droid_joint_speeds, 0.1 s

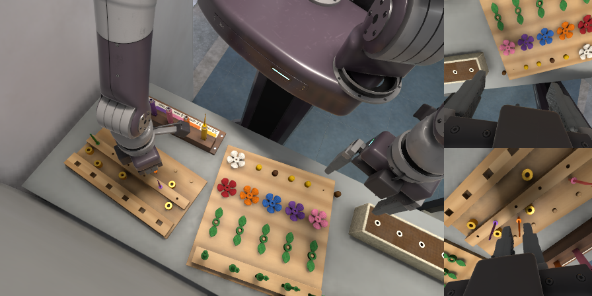R joints -23 35 48 72 0 26 39, 429 -33 91, -1 0 -100, -29 -96 1, 18. L joints 40 5 15 148 -2 12 -38, 209 313 246, 0 1 -100, 0 -100 -1, 94. Torso joints 807. Base. Camera 499 199 663, -36 -23 -91, -70 71 10

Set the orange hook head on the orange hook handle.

[0.00, 0.31, -0.01, -0.19, -0.01, -0.07, 0.02, 0.81, 0.00, 0.00, 0.00, 0.00, 0.00, 0.00, 0.00, 0.00, 0.000, 0.000, 0.000, 0.00]
